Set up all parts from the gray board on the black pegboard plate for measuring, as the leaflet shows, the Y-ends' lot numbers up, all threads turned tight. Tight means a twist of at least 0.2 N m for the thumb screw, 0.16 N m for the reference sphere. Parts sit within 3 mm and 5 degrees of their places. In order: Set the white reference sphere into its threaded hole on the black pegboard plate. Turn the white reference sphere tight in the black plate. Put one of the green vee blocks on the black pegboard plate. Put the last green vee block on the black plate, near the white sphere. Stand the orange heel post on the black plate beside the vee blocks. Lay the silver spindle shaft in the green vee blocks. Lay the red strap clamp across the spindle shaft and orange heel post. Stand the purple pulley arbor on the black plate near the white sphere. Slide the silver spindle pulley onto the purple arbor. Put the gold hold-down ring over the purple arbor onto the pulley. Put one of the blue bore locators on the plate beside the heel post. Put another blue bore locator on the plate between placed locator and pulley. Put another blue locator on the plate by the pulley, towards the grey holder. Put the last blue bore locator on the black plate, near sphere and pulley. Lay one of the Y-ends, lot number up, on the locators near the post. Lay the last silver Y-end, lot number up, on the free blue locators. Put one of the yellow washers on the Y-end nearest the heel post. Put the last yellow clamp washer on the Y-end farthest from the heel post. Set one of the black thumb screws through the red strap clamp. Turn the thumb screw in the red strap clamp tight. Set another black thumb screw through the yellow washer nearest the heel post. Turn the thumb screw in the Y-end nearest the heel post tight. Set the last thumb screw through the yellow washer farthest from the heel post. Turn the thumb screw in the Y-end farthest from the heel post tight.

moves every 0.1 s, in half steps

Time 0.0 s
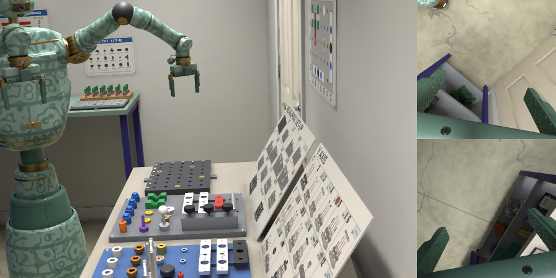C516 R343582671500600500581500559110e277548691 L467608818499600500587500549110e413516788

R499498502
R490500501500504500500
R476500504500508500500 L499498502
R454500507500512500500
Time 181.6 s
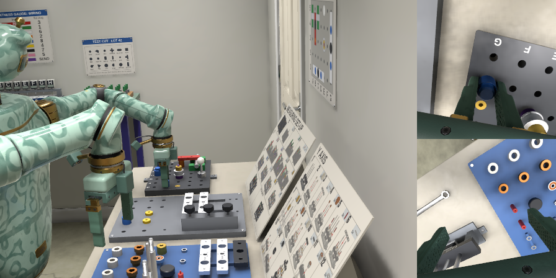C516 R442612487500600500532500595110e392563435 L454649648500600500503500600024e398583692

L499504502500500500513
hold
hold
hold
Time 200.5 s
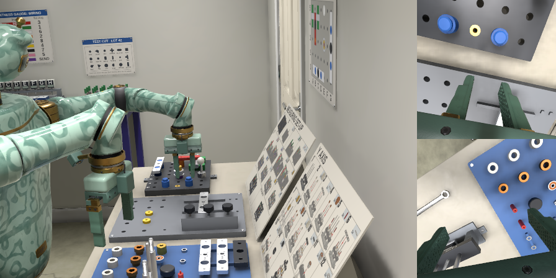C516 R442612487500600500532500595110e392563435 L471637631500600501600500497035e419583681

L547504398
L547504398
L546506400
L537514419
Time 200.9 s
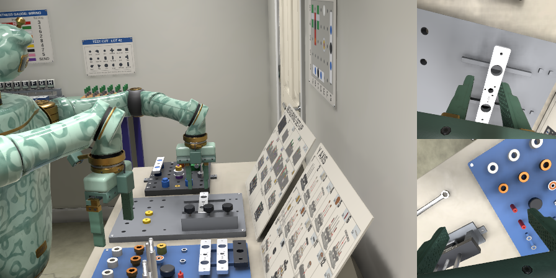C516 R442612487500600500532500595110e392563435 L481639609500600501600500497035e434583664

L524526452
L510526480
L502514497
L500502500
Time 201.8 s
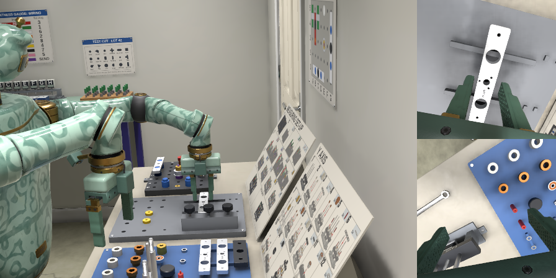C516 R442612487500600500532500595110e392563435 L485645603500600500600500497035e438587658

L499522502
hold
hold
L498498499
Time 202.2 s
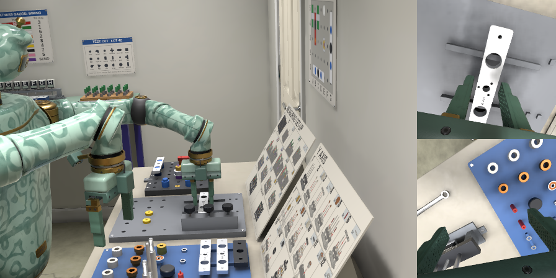C516 R442612487500600500532500595110e392563435 L485649603500600500600500497035e438589658

L498500499500500500465
hold
hold
hold
L500490500
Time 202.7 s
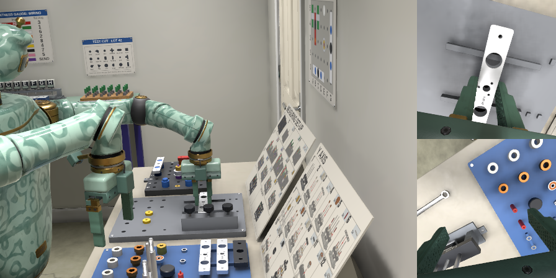C516 R442612487500600500532500595110e392563435 L484649603500600500600500497025e438589658

L500476500
L497464505500496500500
L492460514500488500500
L487468525500480500500
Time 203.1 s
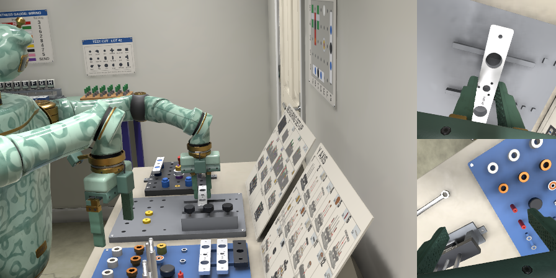C516 R442612487500600500532500595110e392563435 L484643604501600500600499501025e437585660

L482482534500470500500
L482492538500464500500
L482494538500464500500
L481494540499464502500
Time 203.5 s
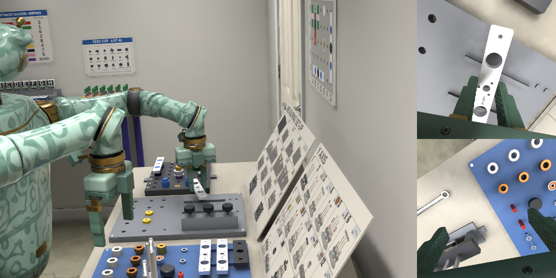C516 R442612487500600500532500595110e392563435 L481640610501600500598499522025e433583666

L479494539499464502500
L479496539500464500500
L480496537502462501500
L482494538502462501500
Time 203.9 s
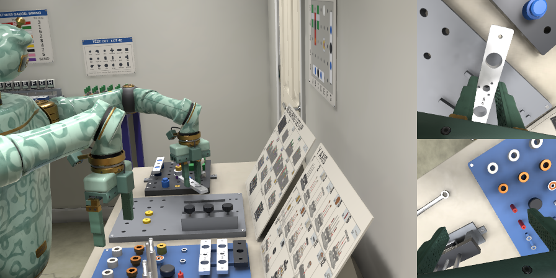C516 R442612487500600500532500595110e392563435 L476639620501600500586500550025e427581673

L481494540500464500500
L481494540500464500500
L481494540500464500500
L480494537500464500500
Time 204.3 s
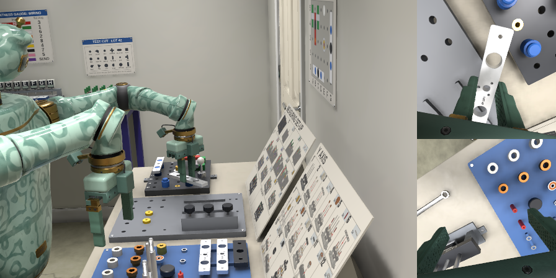C516 R442612487500600500532500595110e392563435 L473638628501600500570499572025e421580679

L480496537500464500500
L482496538499464502500
L481494540499464502500
L481494540502464501500
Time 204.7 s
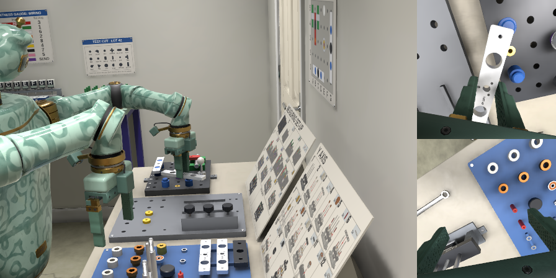C516 R442612487500600500532500595110e392563435 L469638637500600499548500588025e414580684

L479496539502464501500
L480498537500464500500
L482500538500464500500
L486508531500464500500
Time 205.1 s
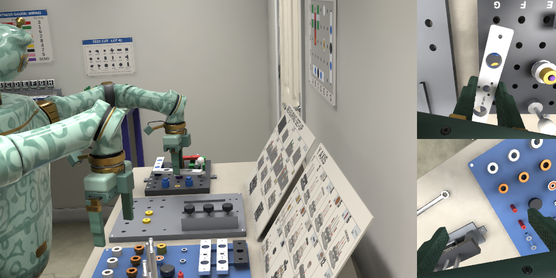C516 R442612487500600500532500595110e392563435 L465637644500600500526500597025e407581688

L490520520500464500500
L494522510502472501500
L496510502502486501500
hold
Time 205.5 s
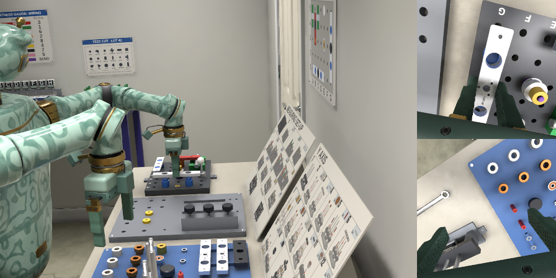C516 R442612487500600500532500595110e392563435 L463641648500600500503500600025e405582690

L500498500
hold
L500502500
L498506499499500497500
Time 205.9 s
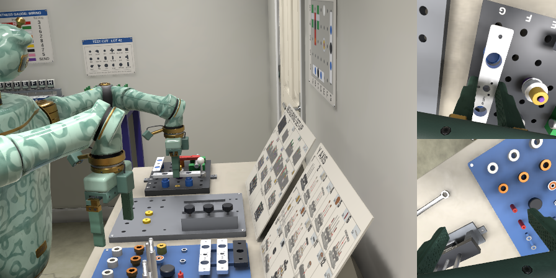C516 R442612487500600500532500595110e392563435 L464642648500600501503499600025e405582689

L498508499
L498506499
L500504500
hold
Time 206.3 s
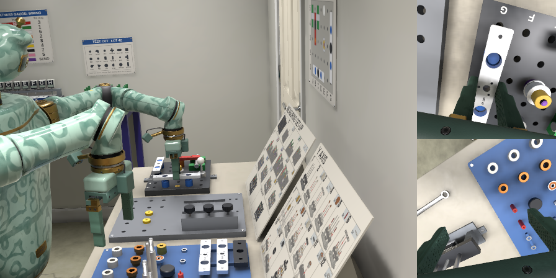C516 R442612487500600500532500595110e392563435 L464643648501600500503500600025e404582690

hold
L497498501
L497500501
L500502500
L500506500
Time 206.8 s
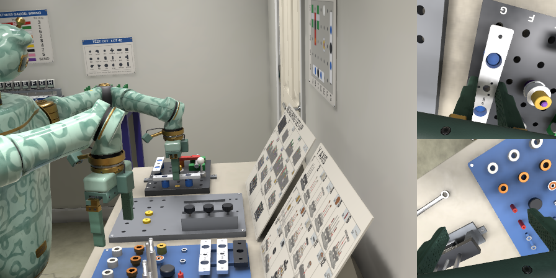C516 R442612487500600500532500595110e392563435 L463643648501600500503500600025e404582690

L500510500
L500510500
hold
hold
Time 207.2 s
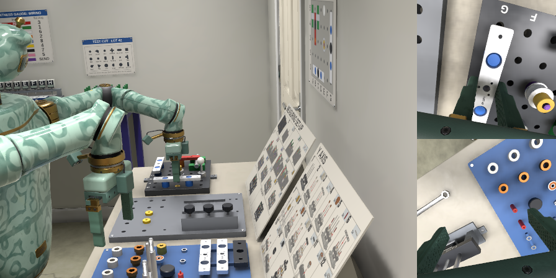C516 R442612487500600500532500595110e392563435 L464645648501600500503500600025e405582690

hold
L498502499500500500510
hold
hold
L499500502
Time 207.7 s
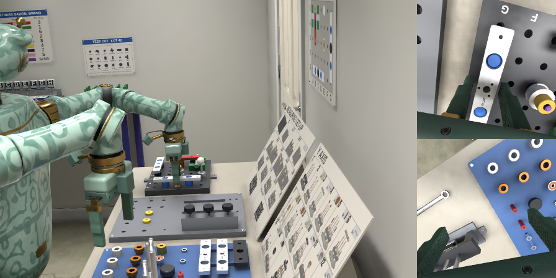C516 R442612487500600500532500595110e392563435 L464645647501600500503500600035e405583690

L499490502
L500472500
L497458489e503480499
L489454472e508482495
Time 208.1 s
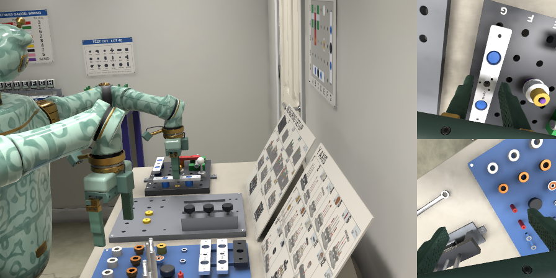C516 R442612487500600500532500595110e392563435 L463641647501600500503500600035e405581690

L479464445e517486491
L471488417
L466506398
L463512391
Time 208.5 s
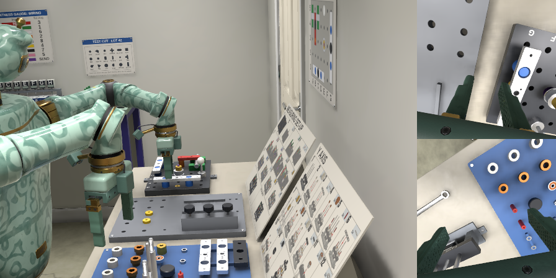C516 R442612487500600500532500595110e392563435 L458637631501600500503500600035e411578686

L462510393
L462510393
L462512393
L463514394
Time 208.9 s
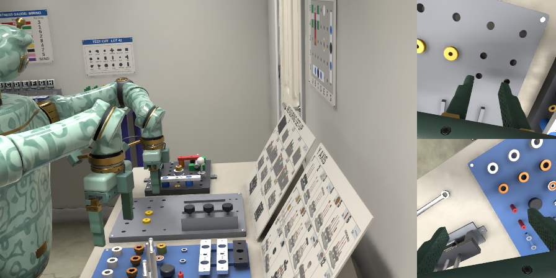C516 R442612487500600500532500595110e392563435 L450639608501600501503499600035e424576675

L470520414
L483530447
L491530476
hold
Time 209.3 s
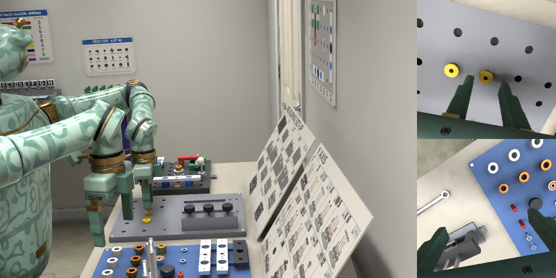C516 R442612487500600500532500595110e392563435 L446644596501600500503500600035e433577666

hold
hold
L499512502
L499524502
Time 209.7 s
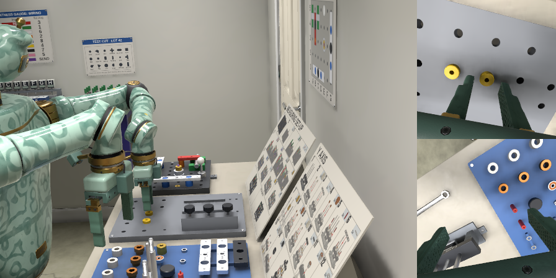C516 R442612487500600500532500595110e392563435 L446646595501600500503500600035e433578666

L500526500
L500522500
L500512500
hold
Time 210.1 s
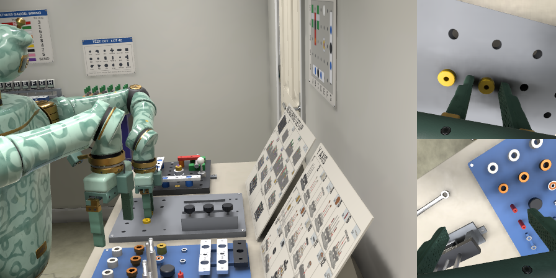C516 R442612487500600500532500595110e392563435 L446651595501600500503500600035e434581665

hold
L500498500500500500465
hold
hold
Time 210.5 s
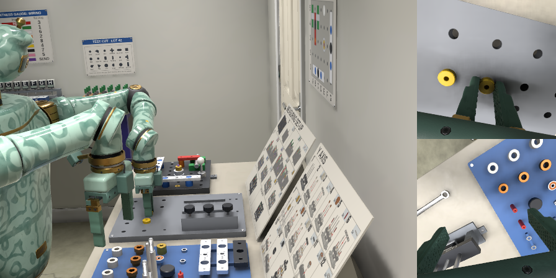C516 R442612487500600500532500595110e392563435 L446651595501600500503500600021e434581665

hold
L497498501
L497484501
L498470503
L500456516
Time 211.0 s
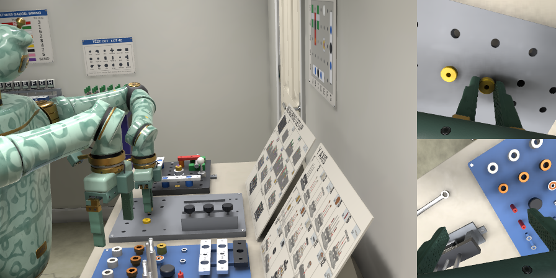C516 R442612487500600500532500595110e392563435 L446647596501600500503500600021e433579666

L499452537
L499464572
L498482599
L497492613
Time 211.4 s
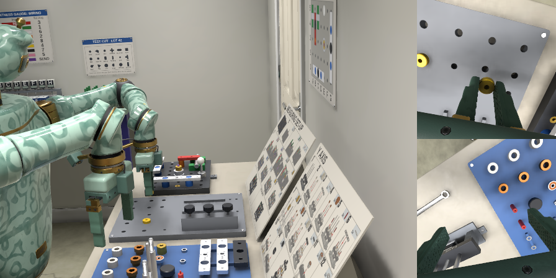C516 R442612487500600500532500595110e392563435 L446640612501600499503501600021e422577678

L497492613
L497492613
L499492614502500501500
L499492614
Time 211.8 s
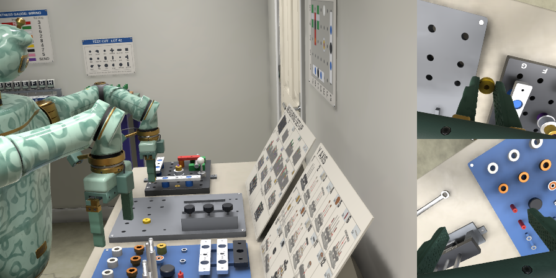C516 R442612487500600500532500595110e392563435 L446638637501600499503501600021e401581691

L499492614
L499492614
L501492615
L500492617
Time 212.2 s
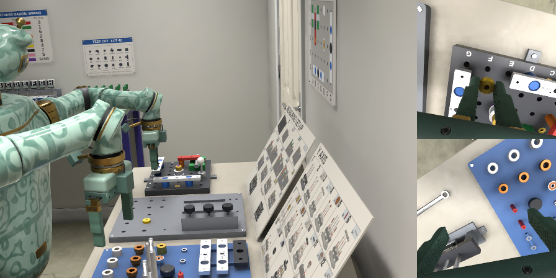C516 R442612487500600500532500595110e392563435 L446637661500600499503501600021e384584696

L500492617
L500492612
Re501500498 L500496605e471512501
L500512574e484512500
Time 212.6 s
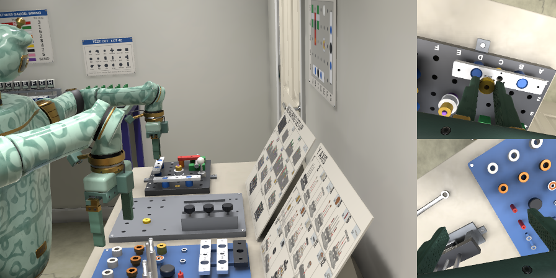C516 R442612487500600500532500595110e392563435 L445636683500600499503501600021e375586697

L500526542e492508498
L500522516
hold
hold
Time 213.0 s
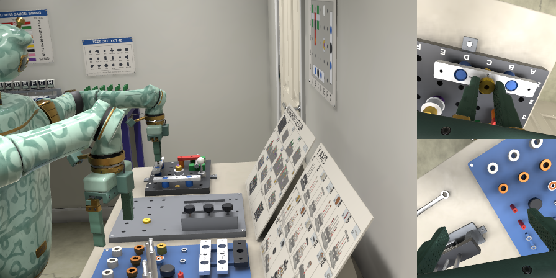C516 R442612487500600500532500595110e392563435 L446639686500600500503500600021e374587697

hold
L500504500
L500508500
L500506500
L501504498
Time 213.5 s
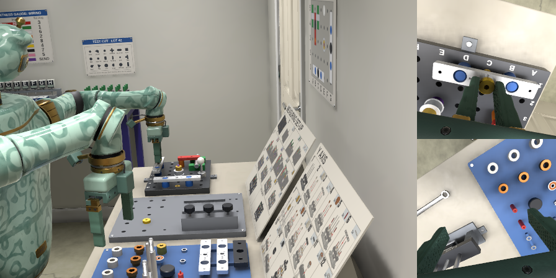C516 R442612487500600500532500595110e392563435 L446641686500600500503500600021e374587697

L500502500
L499502502
hold
L497500501
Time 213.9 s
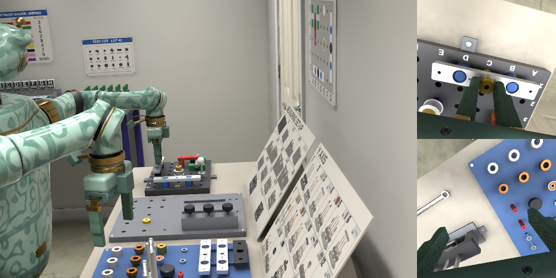C516 R442612487500600500532500595110e392563435 L446641687500600500503500600021e374587697

L497502501
L500504500
L500506500
L500508500
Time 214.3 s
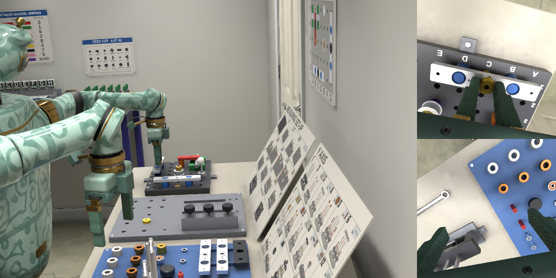C516 R442612487500600500532500595110e392563435 L446642687500600500503500600021e374587697

hold
hold
hold
L500504500500500500513
hold
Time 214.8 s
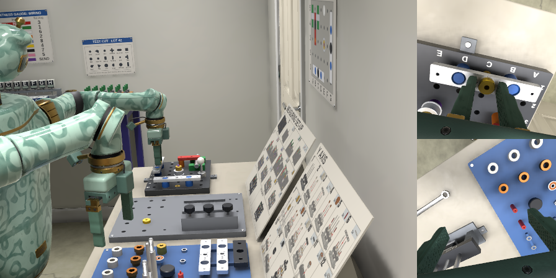C516 R442612487500600500532500595110e392563435 L446643687500600501503499600028e374587697

L500502500
hold
L500492500
L500474500
L500460488
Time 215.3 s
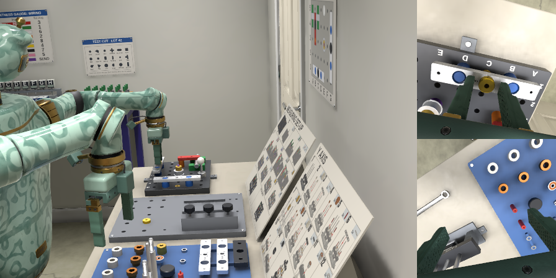C516 R442612487500600500532500595110e392563435 L446641687500600500503500600034e374587697

L498454468
L499464439
L499486408
L498504391
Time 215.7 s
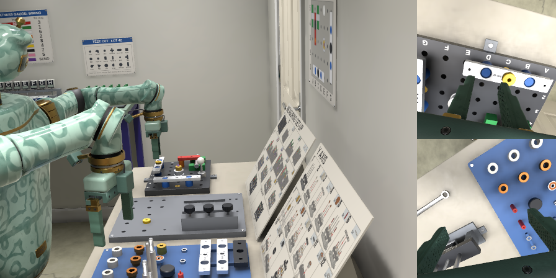C516 R442612487500600500532500595110e392563435 L446634674500600501503499600034e377585697

L498508387
L498508387
L498508387
L499508385
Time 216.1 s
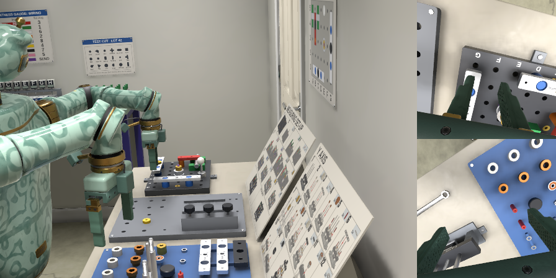C516 R442612487500600500532500595110e392563435 L445636650501600501503499600034e389583695

L499508385e585482474
L499508385e593476462
L500506388
L500508388
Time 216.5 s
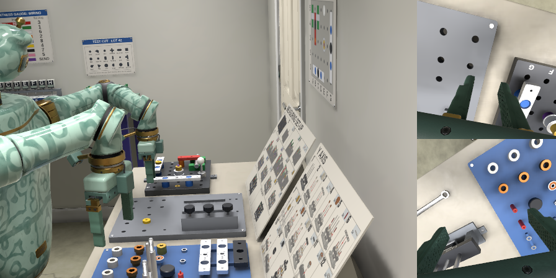C516 R442612487500600500532500595110e392563435 L445637626501600501503499600034e408579688

L501508386
L500508383
L501508386
L501508386
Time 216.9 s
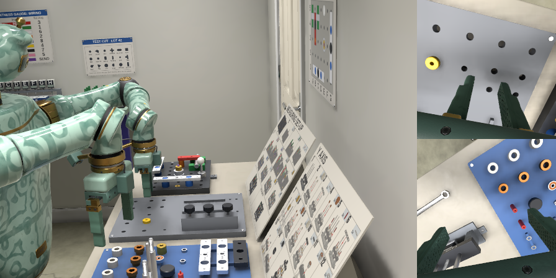C516 R442612487500600500532500595110e392563435 L445639602500600501503499600034e428575672

L500510388
L501516409
L501528444
L501528475
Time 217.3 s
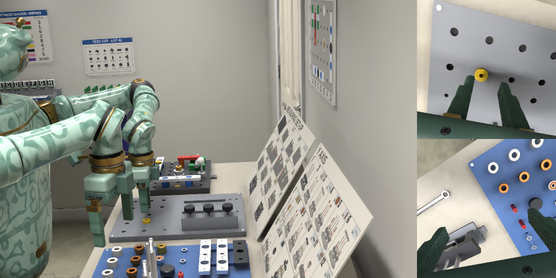C516 R442612487500600500532500595110e392563435 L445642584500600500503500600034e440575655

hold
hold
L500500500
hold
